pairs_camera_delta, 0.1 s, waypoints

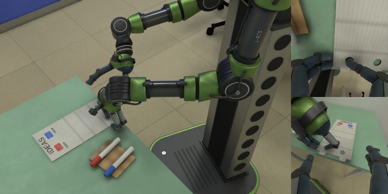R -142 -24 1362, -49 87 -3, -85 -47 24, 126, tips 0 -75 146, 12 74 147, -12 74 147. L -121 89 1345, 0 68 73, -63 -57 53, 29, tips 0 23 128, 12 -23 131, -12 -23 131. Base. Camera 1047, 0 -68 -73

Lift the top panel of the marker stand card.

R: position x=-1 y=-1 z=+1 rotation rx=+0.1 ry=-0.1 rz=-0.3 | L: position x=+1 y=+3 z=+3 rotation rx=-0.2 ry=-0.2 rz=+0.0 grip=+1 thumb thumb_x=+0 thumb_y=+1 thumb_z=+1 index index_x=+0 index_y=+1 index_z=-1 middle middle_x=+0 middle_y=+1 middle_z=-1 | base forward=+0 left=+1 turn_left=+0.0
